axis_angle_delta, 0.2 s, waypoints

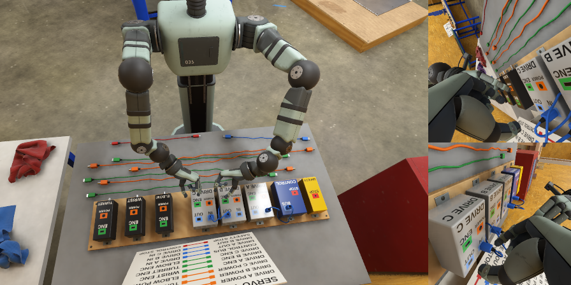R 582 -72 950, 72 1 -69, 1 100 2, 21, tips 13 16 104, 13 62 105, 5 36 62, -8 34 56. L 599 33 989, 65 -47 -59, 65 75 12, 20, tips 12 -17 104, 13 -62 105, 6 -37 62, -8 -34 55. Base. Camera 830 -54 1778, -48 10 -87, 12 99 4

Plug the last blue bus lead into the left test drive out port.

right position: 0.0 0.0 0.0; gripper: 2.0; thumb: 0.0 0.0 0.0; index: 0.0 0.0 0.0; middle: 0.0 -0.1 0.0; ring: 0.0 0.0 0.0
left position: -2.4 1.0 0.0; rotation: 0.07 0.65 0.76 12.5; gripper: 1.3; thumb: 0.1 -0.7 -0.1; index: 0.1 0.6 -0.1; middle: 0.0 0.0 -0.2; ring: 0.0 0.0 -0.2
base: 0.0 0.0 0.0
